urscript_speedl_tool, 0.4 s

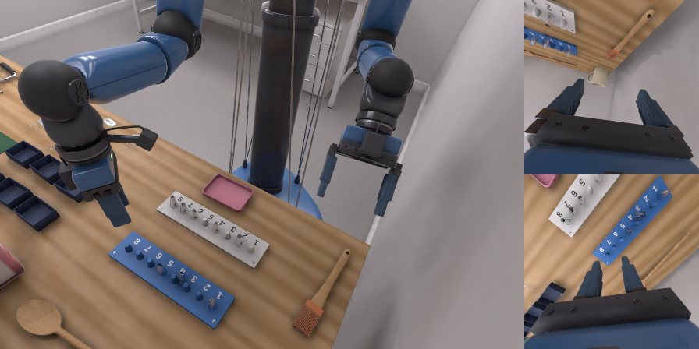R -209 455 313, 15 98 -11, 38 -16 -91, 36. L 194 408 327, -25 65 -71, 95 4 -30, 94. Base. Camera 593, 7 74 67, 100 -9 0

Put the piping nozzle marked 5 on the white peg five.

speedl(in_tool([0.059, 0.096, 0.085, -0.23, 0.00, 1.28]), a=5) # right
rq_move(157) # right
speedl(in_tool([0.000, 0.000, 0.000, 0.00, 0.00, 0.00]), a=5) # left
rq_move(0) # left
set_base([0.000, 0.000, 0.000])
